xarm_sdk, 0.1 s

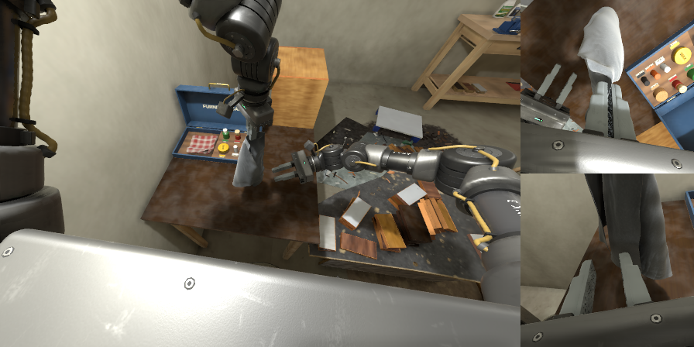R 479 1 186, -30 91 -28, 95 31 0, 28. L 489 87 362, 6 8 -99, 76 64 10, 2. Head 8 56. Camera 121 10 717, 55 8 -83, 14 -99 0
right.set_servo_cartesian([478.8, 0.7, 186.0, 179.8, -73.8, 108.1])
right.set_gripper_position(214)
left.set_servo_cartesian([489.0, 87.2, 361.7, 174.3, -1.4, 130.5])
left.set_gripper_position(18)
head.move(8.1, 56.1)

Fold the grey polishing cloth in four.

right.set_servo_cartesian([473.9, 18.5, 178.4, 180.5, -75.4, 112.6])
left.set_servo_cartesian([488.8, 87.0, 361.8, 174.3, -1.4, 130.5])
left.set_gripper_position(41)
